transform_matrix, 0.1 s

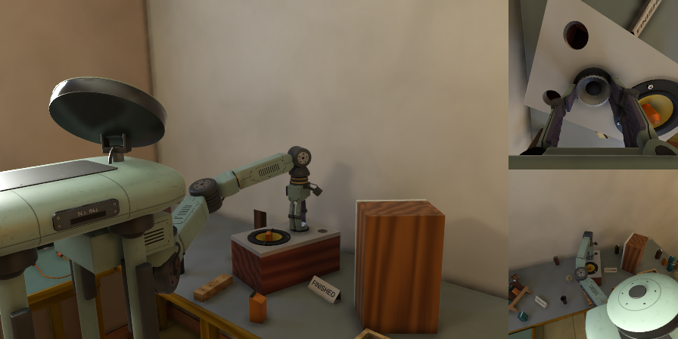R 856 14 178, 0 0 -100, -98 -20 0, 54. Base. Camera -332 -899 701, 71 67 -21, 69 -73 -3
matrix: 0.205 -0.979 0.000 0.856 -0.979 -0.205 0.004 0.014 -0.004 -0.001 -1.000 0.178; gripper: 0.054
base: 0.000 0.000 0.000

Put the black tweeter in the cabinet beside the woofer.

matrix: -0.245 -0.970 0.001 0.856 -0.970 0.245 0.003 0.014 -0.004 -0.001 -1.000 0.178; gripper: 0.045
